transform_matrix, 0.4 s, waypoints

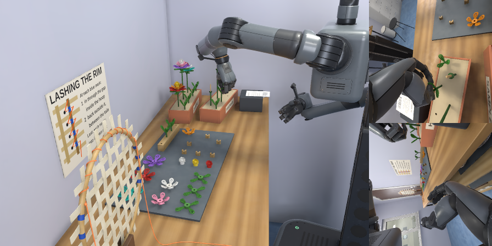R 217 -57 941, -34 83 44, 64 55 -53, 50, tips 17 13 124, 27 79 125, 6 80 125, -16 80 121. L 531 -40 988, 26 -37 -89, 77 -47 43, 0, tips 16 -36 108, 24 -52 109, 6 -44 67, -13 -41 60. Base. Camera -26 1328 1491, 45 -79 -41, -88 -47 -5
right matrix: 0.683 0.645 -0.343 0.217 -0.100 0.548 0.831 -0.057 0.723 -0.533 0.439 0.941; gripper: 0.050; thumb: 0.017 0.013 0.124; index: 0.027 0.079 0.125; middle: 0.006 0.080 0.125; ring: -0.016 0.080 0.121
left matrix: 0.579 0.771 0.264 0.531 0.799 -0.472 -0.373 -0.040 -0.163 0.427 -0.889 0.988; gripper: 0.000; thumb: 0.016 -0.036 0.108; index: 0.024 -0.052 0.109; middle: 0.006 -0.044 0.067; ring: -0.013 -0.041 0.060
base: 0.000 0.000 0.000

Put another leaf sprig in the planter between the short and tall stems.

right matrix: 0.683 0.645 -0.343 0.217 -0.100 0.548 0.830 -0.057 0.724 -0.533 0.439 0.941; middle: 0.006 0.081 0.125
left matrix: 0.579 0.771 0.264 0.531 0.799 -0.472 -0.373 -0.041 -0.163 0.427 -0.889 0.983; thumb: 0.017 -0.039 0.107; index: 0.024 -0.049 0.108
